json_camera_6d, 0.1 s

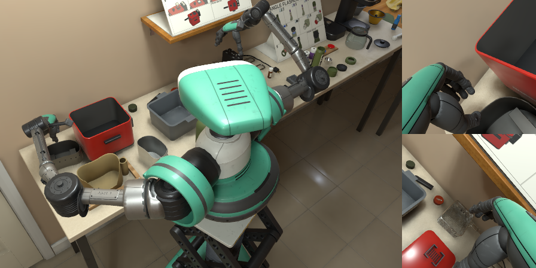R 115 -355 1468, -3 70 72, -81 -44 39, 96, tips 15 -12 123, 21 106 124, 4 106 125, -13 107 122, -28 104 102. L -566 3 1389, -6 58 81, 23 80 -55, 30, tips 15 -24 124, 21 -69 125, 4 -69 125, -12 -70 122, -28 -72 109. Base. Camera 1985, 3 -70 -72
{"right": {"position": [0.115, -0.355, 1.468], "rotation": [-0.590, 0.566, -0.576, -0.807, -0.442, 0.392], "gripper": 0.096, "thumb": [0.015, -0.012, 0.123], "index": [0.021, 0.106, 0.124], "middle": [0.004, 0.106, 0.125], "ring": [-0.013, 0.107, 0.122], "little": [-0.028, 0.104, 0.102]}, "left": {"position": [-0.566, 0.003, 1.389], "rotation": [0.970, -0.157, 0.185, 0.234, 0.801, -0.551], "gripper": 0.030, "thumb": [0.015, -0.024, 0.124], "index": [0.021, -0.069, 0.125], "middle": [0.004, -0.069, 0.125], "ring": [-0.012, -0.070, 0.122], "little": [-0.028, -0.072, 0.109]}, "base": [0.000, 0.000, 0.000]}

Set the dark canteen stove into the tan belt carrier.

{"right": {"position": [0.116, -0.355, 1.468], "rotation": [-0.590, 0.566, -0.576, -0.807, -0.442, 0.392], "gripper": 0.096, "thumb": [0.015, -0.012, 0.123], "index": [0.021, 0.106, 0.124], "middle": [0.004, 0.106, 0.125], "ring": [-0.013, 0.107, 0.122], "little": [-0.028, 0.104, 0.102]}, "left": {"position": [-0.566, 0.002, 1.389], "rotation": [0.970, -0.153, 0.187, 0.232, 0.807, -0.543], "gripper": 0.030, "thumb": [0.015, -0.024, 0.124], "index": [0.021, -0.068, 0.126], "middle": [0.004, -0.070, 0.125], "ring": [-0.012, -0.070, 0.122], "little": [-0.028, -0.072, 0.109]}, "base": [0.000, 0.000, 0.000]}
